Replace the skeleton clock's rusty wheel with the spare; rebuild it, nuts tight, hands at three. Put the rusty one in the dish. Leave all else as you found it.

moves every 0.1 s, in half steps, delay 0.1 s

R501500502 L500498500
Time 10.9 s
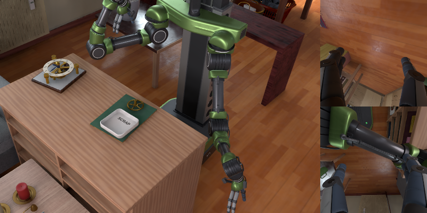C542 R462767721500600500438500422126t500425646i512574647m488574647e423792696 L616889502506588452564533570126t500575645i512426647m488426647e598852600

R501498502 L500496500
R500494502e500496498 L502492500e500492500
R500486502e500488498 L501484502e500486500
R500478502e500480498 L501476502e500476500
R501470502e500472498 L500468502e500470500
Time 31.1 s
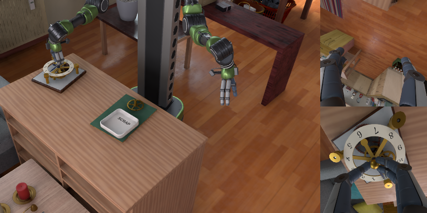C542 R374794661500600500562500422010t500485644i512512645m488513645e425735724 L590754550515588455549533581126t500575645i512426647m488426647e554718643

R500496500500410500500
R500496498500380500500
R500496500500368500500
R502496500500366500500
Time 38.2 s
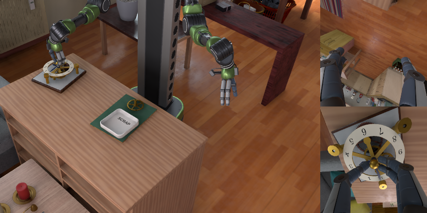C542 R374794661499600500570500429018t500482646i512518647m488517647e426735726 L591755550515588455549533581126t500575645i512426647m488426647e554718643

R500498502500436498500t500509496i500492497m500492497
R500498502500392500500t500511495i500492496m500492496
R500498500500372500500t500513494i500491496m500491496
R500498500498366500500t500514494i500491497m500490496
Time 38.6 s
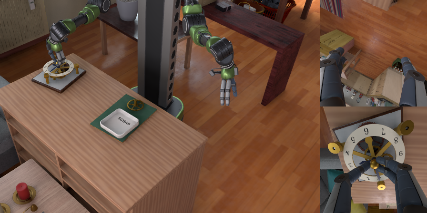C542 R374794661500600500579500439012t500484645i512514646m488513646e428736729 L590755550515588455549533581126t500575645i512426647m488426647e554718644

R500496500498366500500t500514494i500491497
R502496500498366501500t500514494
R502496500498368501500
R500496500498390501500t500508497i500495498m500495498
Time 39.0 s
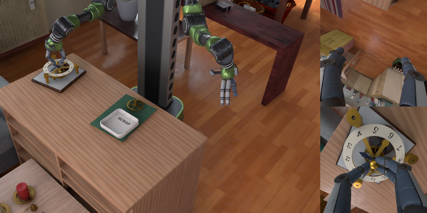C542 R374794661501600501597499526010t500485644i512512645m488512645e433739740 L590754550515588455549533581126t500575645i512426647m488426647e554718644

R500496500498434501500t500501500i500499500m500499500
R500496502498494501500t500499500i500501500m500501500
R500496502498556500500t500497500i500502500m500502500
R499498504498600500500t500497500i500503500m500504500
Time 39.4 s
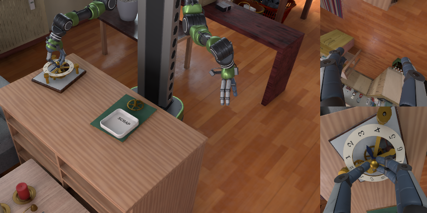C542 R374794660500600501574499567012t500484645i512514646m488513646e435740744 L591754550515588455549533581126t500575645i512426647m488426647e554718643

R499498504498622501500t500497500i500504500
R499498504500630502500
R498498501500634502500
R498498501500634502500t500503501i500498501m500497501
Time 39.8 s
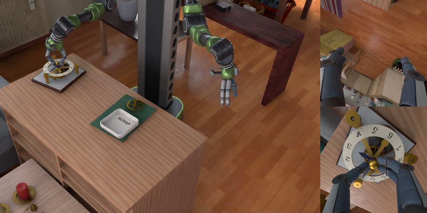C542 R374794661501600500600499505020t500480645i512517645m488517646e432739738 L591755550515588455549533581126t500575645i512426647m488426647e554718643

R500498502502634500500
R501498504502616500500t500504501i500497501
R499498504502574500500t500502499i500499500m500498499
R499498504500514500500t500508497i500495498m500494498
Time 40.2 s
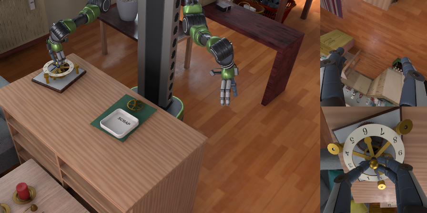C542 R374794661499600500572500431016t500482646i512516647m488514647e427735726 L591755550515588455549533581126t500575645i512426647m488426647e554718643

R500498502500446498500t500512494i500492496m500491496
R500498502500398498500t500509496i500494497m500493497
R500498502500374500500t500509496i500494498m500493497
R500496500500368500500t500511495i500493497m500492497
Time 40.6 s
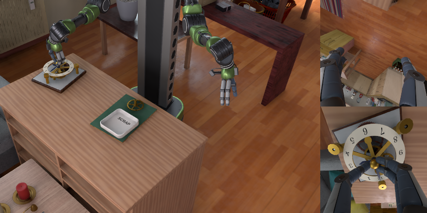C542 R374794661500600500583500444011t500485644i512513645m488512646e428736728 L590755550515588455549533581126t500575645i512426647m488426647e554718644

R500496500500366500500t500513495i500491497m500491497
R500496500498366500500t500514494m500491496
R502496500498366501500
R500496500496382501500
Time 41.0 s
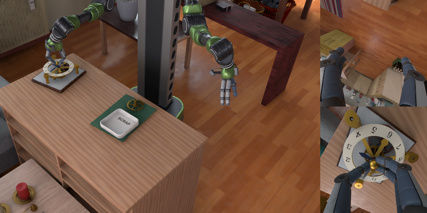C542 R374794661501600501599499512010t500485644i512513645m488512645e433739739 L591754550515588455549533581126t500575645i512426647m488426647e554718644

R500496500495424503500
hold
R500496502498490501500
hold
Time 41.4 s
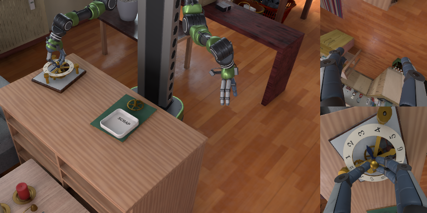C542 R374794660500600500574500568010t500485644i512513645m488512645e435740745 L591754550515588455549533581126t500575645i512426647m488426647e554718643

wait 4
R501494502
hold
hold
Rt500508497i500494498m500494498
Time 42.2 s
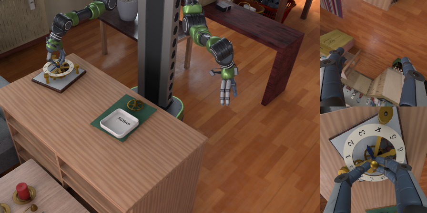C542 R374794660500600500572500569010t500485644i512513645m488512645e435740745 L590754550515588455549533581126t500575645i512426647m488426647e554718643

R501494502500510500500t500502499i500498499m500498499
R501494502500546500500t500499500i500501500m500501500
R499496504500586500500t500498500i500503500m500502500
R499496504500616500500t500498500i500504500m500504500
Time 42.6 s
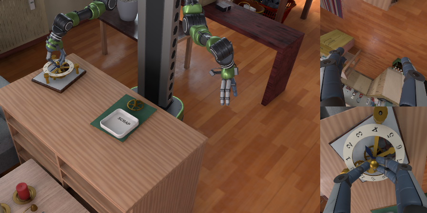C542 R374794660500600500582500557013t500483645i512514646m488513646e435740744 L591754550515588455549533581126t500575645i512426647m488426647e554718643

R499496504500630502500t500497500i500504500m500504500
R499498504500634502500t500498499i500503500
R500498502500634502500t500498501i500498501m500498501
R500498502500634500500t500501500i500499500m500500501
